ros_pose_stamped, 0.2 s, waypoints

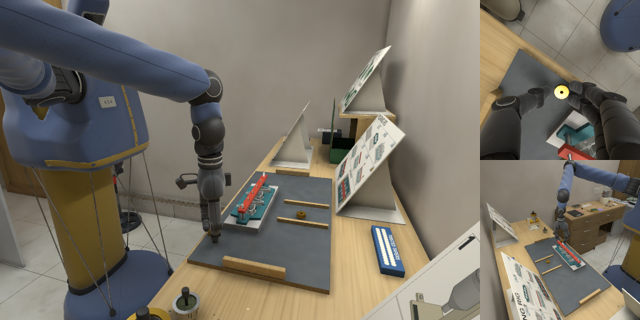R 719 -337 35, -1 1 -100, -54 84 1, 31, tips 0 -27 177, 15 26 178, -15 26 179. Base. Camera 994 -902 428, -31 90 -31, 95 32 -2
pose: {position: {x: 0.7192, y: -0.3370, z: 0.0352}, orientation: {x: 0.279, y: -0.960, z: -0.005, w: 0.005}}
gripper: {position: 0.0308}
thumb: {thumb_x: 0.0000, thumb_y: -0.0272, thumb_z: 0.1767}
index: {index_x: 0.0152, index_y: 0.0260, index_z: 0.1780}
middle: {middle_x: -0.0152, middle_y: 0.0262, middle_z: 0.1785}
base: {forward: 0.0000, left: 0.0000, turn_left: 0.000}

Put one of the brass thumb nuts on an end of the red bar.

pose: {position: {x: 0.7196, y: -0.3376, z: 0.0347}, orientation: {x: 0.279, y: -0.960, z: -0.005, w: 0.004}}
gripper: {position: 0.0212}
thumb: {thumb_x: 0.0000, thumb_y: -0.0222, thumb_z: 0.1767}
index: {index_x: 0.0152, index_y: 0.0210, index_z: 0.1779}
middle: {middle_x: -0.0152, middle_y: 0.0202, middle_z: 0.1785}
base: {forward: 0.0000, left: 0.0000, turn_left: -0.001}
